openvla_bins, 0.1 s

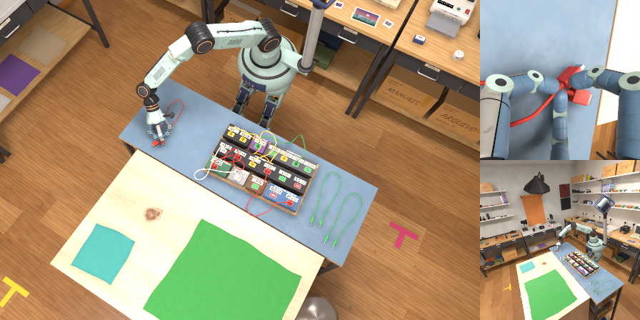R -376 -103 1784, 19 87 45, -71 44 -55, 12, tips 0 -10 132, 19 10 132, -9 5 133. Base. Camera 1626, 2 -38 -92

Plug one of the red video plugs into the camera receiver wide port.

128 127 126 128 128 128 0 128 128 128 128 128 128 128 128 128 128 128 128
